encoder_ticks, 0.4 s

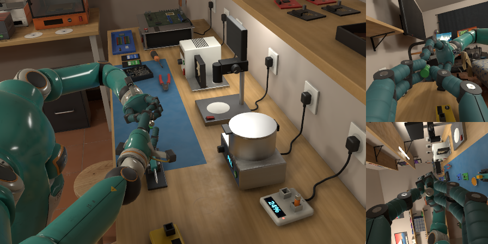R joints 76 104 -50 139 39 14 -117, 420 -87 275, 33 94 -6, -11 -2 -99, 20, tips 0 -19 145, 12 18 146, -12 18 146. L joints 73 66 -48 131 -131 -7 -73, 415 -37 273, 14 -96 23, -96 -20 -22, 5, tips 0 11 145, 12 -10 145, -12 -12 147. Torso joints 393. Camera 389 -846 747, 12 84 -53, 98 -19 -7
2917,3231,1475,3632,2496,2210,717,20,0,-19,145,12,18,146,-12,18,146,2876,2799,1499,3543,554,1967,1219,5,0,11,145,12,-10,145,-12,-12,147,393

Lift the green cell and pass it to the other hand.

2968,3211,1433,3641,2531,2181,680,20,0,-19,145,12,18,146,-12,18,146,2876,2798,1500,3544,555,1968,1219,0,0,8,144,12,-9,145,-12,-7,145,393
